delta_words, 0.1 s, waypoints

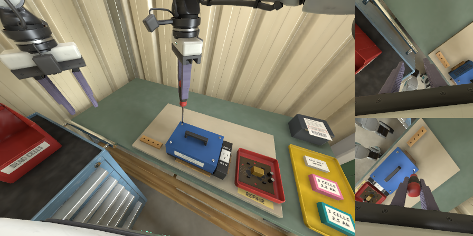R 20 230 356, 0 100 0, -23 0 97, 29. L -301 240 294, 0 100 0, 82 0 57, 53. Base. Head 8 45. Camera 497, 0 71 71, 100 0 0

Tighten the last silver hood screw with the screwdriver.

R left 1 up 8 near 2 ccw 6 close 29 L right 1 B500500500
